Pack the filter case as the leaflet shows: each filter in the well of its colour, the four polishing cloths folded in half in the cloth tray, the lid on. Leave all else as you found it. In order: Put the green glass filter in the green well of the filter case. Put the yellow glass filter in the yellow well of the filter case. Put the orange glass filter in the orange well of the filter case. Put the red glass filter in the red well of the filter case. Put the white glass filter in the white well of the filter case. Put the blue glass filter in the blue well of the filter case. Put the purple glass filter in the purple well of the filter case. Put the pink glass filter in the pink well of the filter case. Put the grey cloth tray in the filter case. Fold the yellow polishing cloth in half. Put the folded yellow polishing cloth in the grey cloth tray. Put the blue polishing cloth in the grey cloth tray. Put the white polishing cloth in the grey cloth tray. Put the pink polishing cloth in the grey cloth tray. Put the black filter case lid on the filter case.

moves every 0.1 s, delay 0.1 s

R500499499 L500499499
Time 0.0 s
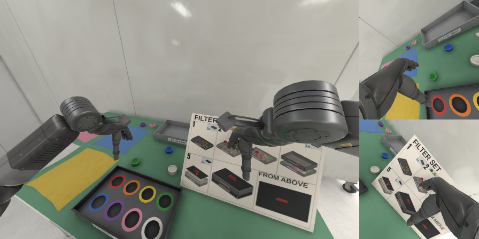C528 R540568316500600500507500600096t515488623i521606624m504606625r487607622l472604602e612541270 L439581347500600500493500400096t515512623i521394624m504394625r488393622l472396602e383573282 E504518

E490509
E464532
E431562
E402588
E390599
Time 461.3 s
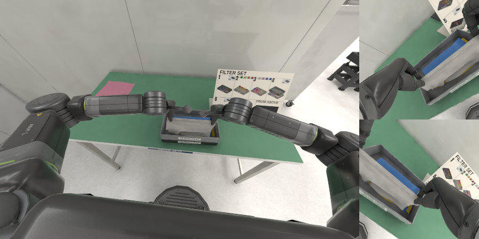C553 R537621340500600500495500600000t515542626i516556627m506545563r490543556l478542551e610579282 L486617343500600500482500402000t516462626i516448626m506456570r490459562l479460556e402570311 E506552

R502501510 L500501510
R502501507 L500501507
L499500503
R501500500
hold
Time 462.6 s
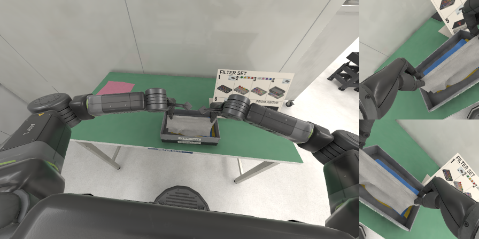C553 R538621344500600500495500600000t515542626i516556627m506545563r490543556l478542551e609580283 L486618347500600500482500402000t516462626i516448626m506456570r490459562l479460556e403571311 E506552

R500503490 L499503494
R499504490 L499503493
R499504490 L499503494
R499504492 L500504495
R499505494 L500506497
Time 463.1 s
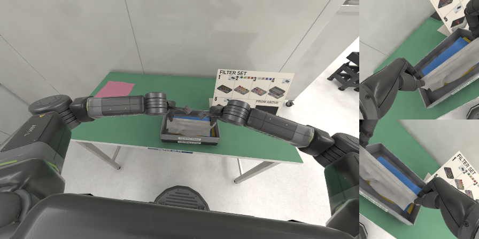C553 R537623340500600500496500600000t515542626i516556627m506545563r490543556l478542551e610581281 L486619345500600500482500402000t516462626i516448626m506456570r490459562l479460556e402572311 E506552

R499506498 L500507499
R500507501 L500507502e501502500
R500507504 L500507505e501500501
R501507506 L500507506
R501507508 L500507507
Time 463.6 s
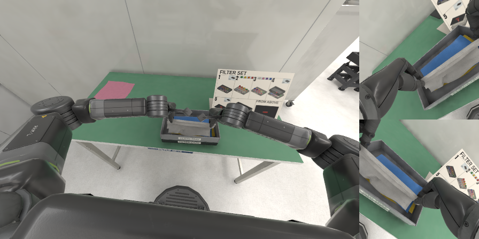C553 R537627340500600500496500600000t515542626i516556627m506545563r490543556l478542551e610582280 L486623346500600500482500402000t516462626i516448626m506456570r490459562l479460556e403573311 E506552

R501507509501500500500 L500508508
R500508509e498500502 L500508510
R500508509 L500509510
R501508510 L500508510
R501508511 L500509510
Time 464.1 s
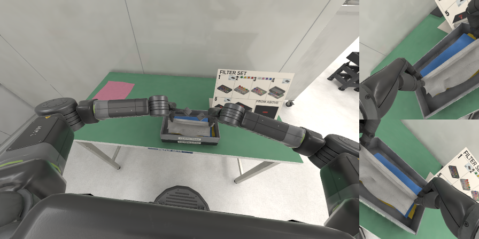C553 R537631345500600500496500600000t515542626i516556627m506545563r490543556l478542551e608583281 L487628351500600500482500402000t516462626i516448626m506456570r490459562l479460556e404574311 E506552

R501508511 L500509511
R501509511 L501510511
R501509511 L501510511
R501509511 L500510511
R501509510 L500510510
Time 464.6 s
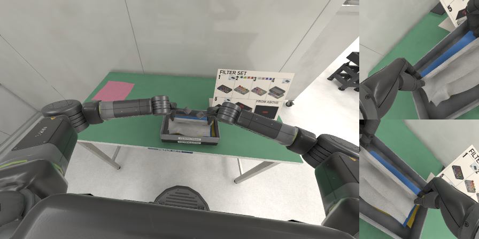C553 R538636351500600500496500600000t515542626i516556627m506545563r490543556l478542551e606585283 L487633356500600500482500402000t516462626i516448626m506456570r490459562l479460556e406577311 E506552

R501508509 L500509509
R500507508 L500509508
R500506507 L500508507
R500506506 L500507505
R501504505 L500506504
